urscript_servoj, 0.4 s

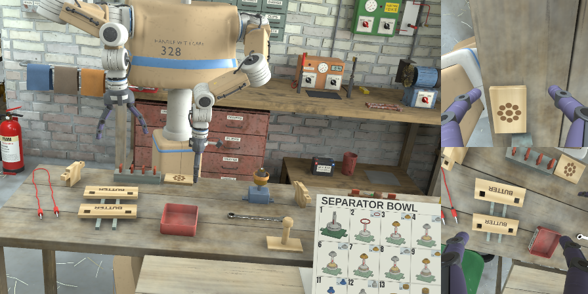R joints 111 40 -118 111 -65 11 70, 369 -263 264, 0 10 -99, 0 99 10, 126, tips 0 -74 146, 0 74 147. L joints 72 -12 -121 85 -61 -15 -10, 246 24 50, 0 -1 -100, 96 -29 0, 97, tips 0 57 146, 0 -56 146. Torso joints 664. Base. Camera 1776 -400 812, -88 29 -38, 28 96 9
servoj([1.9332, 0.6944, -2.0659, 1.9417, -1.1371, 0.1981, 1.2231]) # right
rq_move(0) # right
set_thumb([0.000, -0.074, 0.146]) # right
set_index([0.000, 0.074, 0.147]) # right
servoj([1.2523, -0.2030, -2.1185, 1.4759, -1.0565, -0.2687, -0.1699]) # left
rq_move(60) # left
set_thumb([0.000, 0.057, 0.146]) # left
set_index([0.000, -0.056, 0.146]) # left
set_torso([0.664])
set_base([0.000, 0.000, 0.0000])

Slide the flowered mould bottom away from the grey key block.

servoj([1.2006, -0.1483, -2.0884, 1.5198, -0.8984, -0.3072, -0.2461]) # left
set_index([0.000, -0.057, 0.146]) # left
set_base([0.000, 0.000, 0.0001])
